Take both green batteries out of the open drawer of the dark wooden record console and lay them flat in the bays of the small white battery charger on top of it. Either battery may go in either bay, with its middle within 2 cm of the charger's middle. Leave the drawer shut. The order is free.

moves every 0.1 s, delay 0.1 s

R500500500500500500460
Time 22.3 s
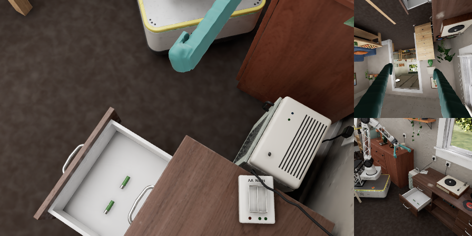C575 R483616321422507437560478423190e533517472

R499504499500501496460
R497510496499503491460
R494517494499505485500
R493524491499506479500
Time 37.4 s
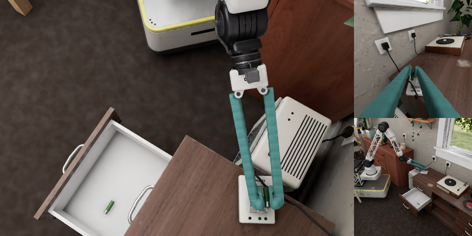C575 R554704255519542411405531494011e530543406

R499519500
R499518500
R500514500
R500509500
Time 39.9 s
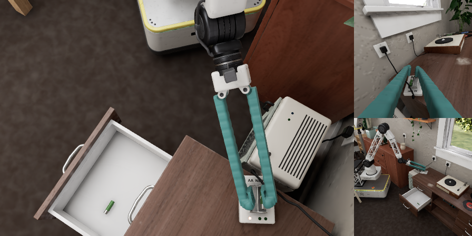C575 R547702256522539411407537493019e523544404

R446505504506508503500
R445505504506509503500
R445506505506509504500
R445506505506509505500
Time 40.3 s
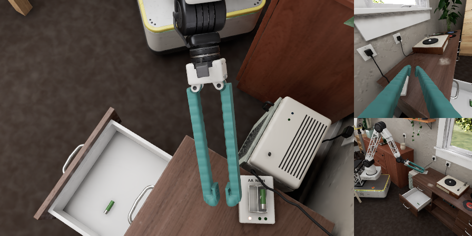C575 R525702258512546412406534505019e516540411

R446505505507509505500
R446506505507509504500
R445506504507509504500
R446507504507509505500
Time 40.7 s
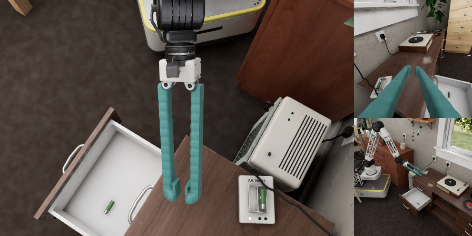C575 R498706260498556417406527520019e509537416

R446509504506509505500
R447513504506508505500
R448518502506508505500
R452523501506508505500
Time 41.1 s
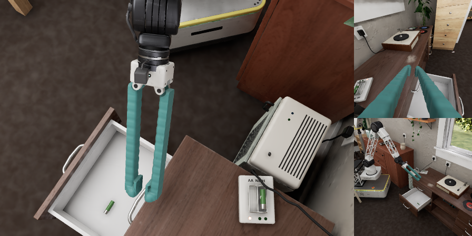C575 R478709262488562422407520530019e504538416

R456532500506508505500
R460537498506507505500
R467544496505507504500
R473546495504506504500
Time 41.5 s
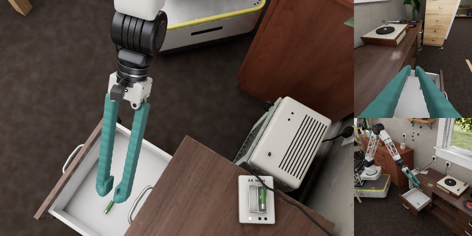C575 R457724262476568431410511542019e498547403

R479550495503505504500
R484552494502504503500
R488553492502504502500
R491553492502503502500
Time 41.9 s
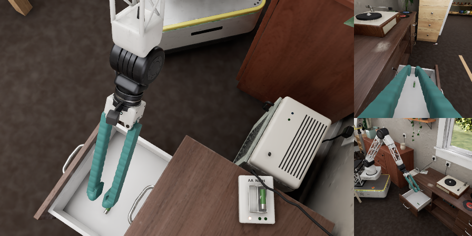C575 R448746260470570436412506548019e494561385

R493553493502503502500
R492552493501502502500
R493552493501502501500
R493550493501502501500
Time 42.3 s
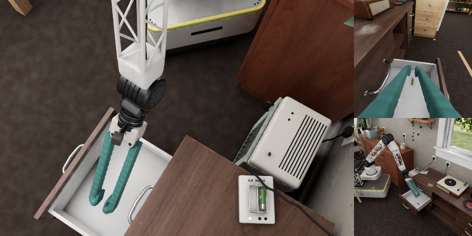C575 R445766257466571439414502551019e492574373

R495541494501502501500
R496530496501502501500
R498515498
hold
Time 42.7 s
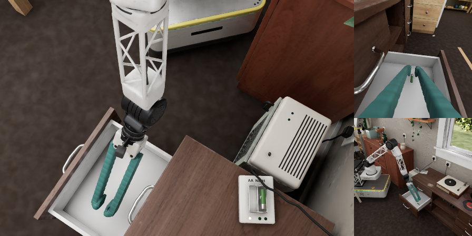C575 R442785255463572441415500553019e491588361

R500499500
hold
hold
hold
R498510497500500500519
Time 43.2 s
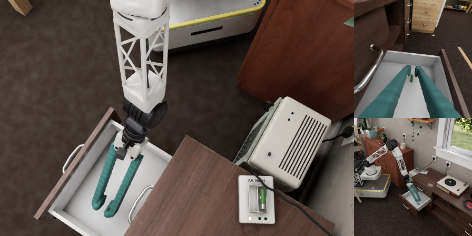C575 R442786254463572441415500553019e491589360

R496521493
R495529492500499500500
R495528491
R497526495
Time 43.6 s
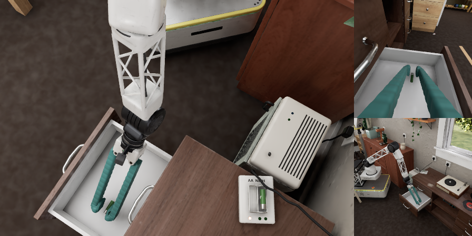C575 R440795251463572441415500553031e489596356

R500518498
R501508500
R500502500
hold
